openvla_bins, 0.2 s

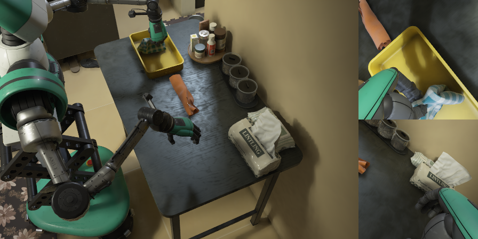R 11 68 1203, 3 62 79, 93 -30 20, 56, tips 15 12 124, 21 82 126, 4 82 125, -13 82 122, -28 85 109. L -126 -379 1615, -19 10 98, -32 -95 3, 0, tips 15 -36 124, 21 -51 126, 4 -52 125, -13 -48 122, -27 -49 110. Base. Camera 1127, -2 -61 -79

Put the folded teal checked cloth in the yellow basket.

128 128 128 128 128 128 147 128 128 128 128 128 128 128 128 128 128 128 128 128 128 128 133 143 132 143 123 131 0 128 128 128 128 128 128 128 128 128 128 128 128 128 128 128 128 128 128
